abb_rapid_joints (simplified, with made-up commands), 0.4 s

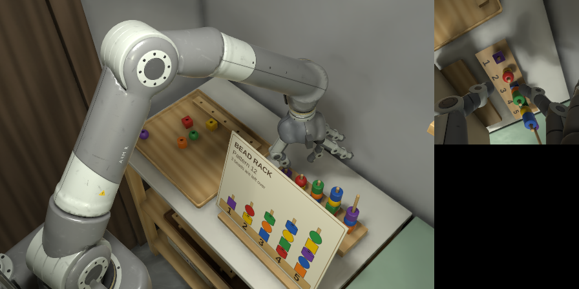R joints -6 35 -22 95 -1 59 -1, 642 -115 162, 5 -3 -100, 81 -59 6, 44, tips 0 -35 176, 30 123 159, 0 32 178, -30 121 160. Torso joints 721. Base. Camera -20 -485 1116, 45 46 -77, 67 -74 -5
MoveAbsJ [-6.0,35.0,-22.3,94.8,-0.9,58.6,-1.0], v10, fine, tool0;
g_MoveTo 43.9;
Set_thumb [0.0,-34.8,176.0];
Set_index [30.3,122.8,158.8];
Set_middle [0.0,32.5,178.4];
Set_ring [-30.3,121.1,160.2];
Set_torso [721.0];
Set_base [0.0,0.0,0.0];

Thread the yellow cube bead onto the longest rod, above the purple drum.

MoveAbsJ [-19.0,38.7,-25.5,95.1,3.1,56.5,25.1], v300, fine, tool0;
g_MoveTo 44.4;
Set_thumb [0.0,-35.3,175.9];
Set_index [30.3,124.9,156.7];
Set_middle [0.0,32.1,178.3];
Set_ring [-30.3,124.1,157.2];
Set_base [0.1,0.0,0.0];
